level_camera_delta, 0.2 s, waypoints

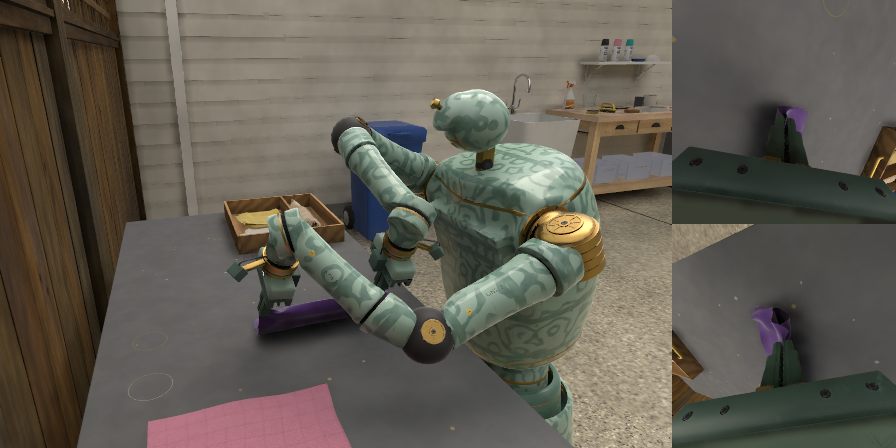R 90 477 924, -26 90 34, 31 41 -86, 2. L -146 477 845, -30 89 33, -30 -42 86, 2. Base. Camera 563, 0 33 94, 100 0 0

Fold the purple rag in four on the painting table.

R504511487502501499501 L504511487502501500501
